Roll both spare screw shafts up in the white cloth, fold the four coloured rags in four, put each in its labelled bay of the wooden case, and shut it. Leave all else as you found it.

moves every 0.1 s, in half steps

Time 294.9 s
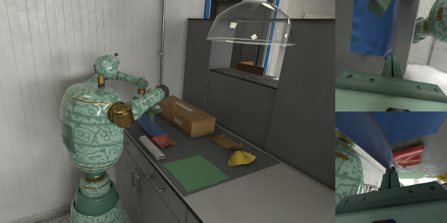C520 R478658620508576436592519535002e494593590 L451657672493592462412477459001e384590693

R524508512 L526506514502500498500
R522512512500498498500 L524510514
R522514512 L524514514502500498500
R522514512 L524516512
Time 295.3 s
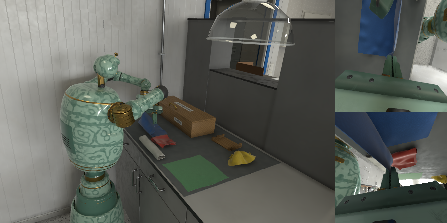C520 R484660624509576436592518535002e492594591 L457659675494593463411478459001e389592692

R522516512 L524516512
R520518512502498498500 L522518512500498498500
R520518512 L522520514
R520518510 L522520512502500498500
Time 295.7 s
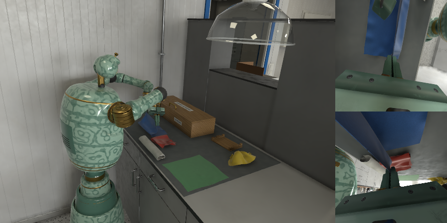C520 R488664626510577437592517536002e491597593 L461663678495593463412479458001e394595691

R518518510 L520520512502500498500
R518518510502498500500 L520520510
R516516508 L518520510
R516518508504500500500 L518520510
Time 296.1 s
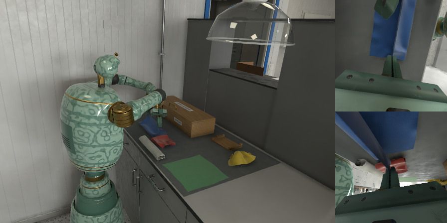C520 R493668628511577438591517537002e490601594 L466668681496593463411480458001e399599689

R516520508 L518520510
R516518508504500502500 L518522510
R514518508504500502500 L516524510
R512520506504500502500 L516524510
